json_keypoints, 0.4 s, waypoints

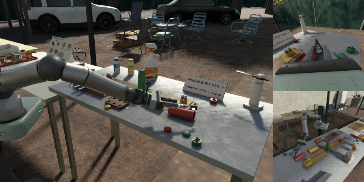R 872 -36 102, 98 -6 -17, -6 -100 -2, 29. Base. Camera 684 -920 566, 1 91 -41, 100 -1 0
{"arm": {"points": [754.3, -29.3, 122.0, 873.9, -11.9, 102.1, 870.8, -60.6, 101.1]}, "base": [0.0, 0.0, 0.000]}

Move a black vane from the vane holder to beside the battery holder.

{"arm": {"points": [617.1, -3.5, 168.1, 724.6, 31.4, 122.4, 730.3, -11.0, 123.4]}, "base": [0.1, 0.0, 0.000]}
